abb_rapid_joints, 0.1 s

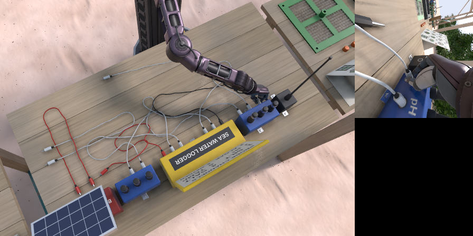R joints 75 35 -90 64 96 -30 -66, 673 -146 47, 54 -14 -83, 25 97 0, 0, tips 21 31 103, 13 50 105, 6 38 53, -8 36 47, -18 35 43. Torso joints 638. Base. Camera 707 -780 1231, -18 26 -95, 70 71 6
MoveAbsJ [75.3,35.4,-89.7,64.1,96.5,-30.1,-66.4], vmax, fine, tool0;
g_MoveTo 0.3;
Set_thumb [20.7,30.8,102.8];
Set_index [13.2,49.6,105.1];
Set_middle [5.8,37.7,52.7];
Set_ring [-8.1,36.4,46.8];
Set_little [-18.5,35.4,42.6];
Set_torso [638.0];
Set_base [0.0,0.0,0.0];

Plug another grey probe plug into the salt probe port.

MoveAbsJ [74.8,34.6,-88.6,61.5,97.7,-30.5,-69.0], vmax, fine, tool0;
g_MoveTo 0.0;
Set_thumb [17.0,62.4,84.6];
Set_index [21.2,15.5,83.6];
Set_ring [-8.2,36.0,47.0];
Set_little [-18.2,35.5,42.7];
Set_base [0.2,0.0,0.0];
